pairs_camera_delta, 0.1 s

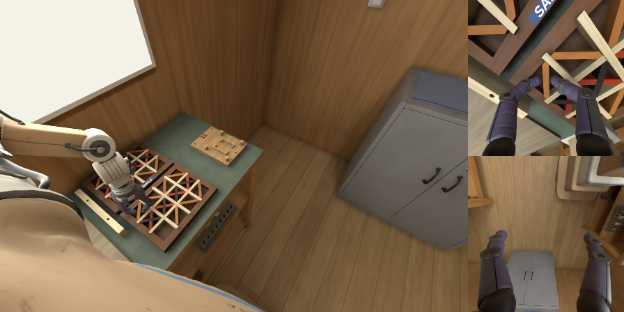R 450 274 221, 0 66 75, -85 -39 34, 126, tips 0 -74 146, 0 74 147. L -326 186 716, -4 66 75, 98 -12 17, 14, tips 0 16 145, 0 -15 146. Base. Head 31 49. Camera 691, 0 -66 -75

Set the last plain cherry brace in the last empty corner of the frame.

R: position x=+0 y=+0 z=+0 rotation rx=+0.1 ry=+0.0 rz=+0.0 | L: position x=+0 y=-1 z=-1 grip=+1 thumb thumb_x=+0 thumb_y=+1 thumb_z=+0 index index_x=+0 index_y=-1 index_z=+0 | base forward=+0 left=+0 turn_left=+0.0
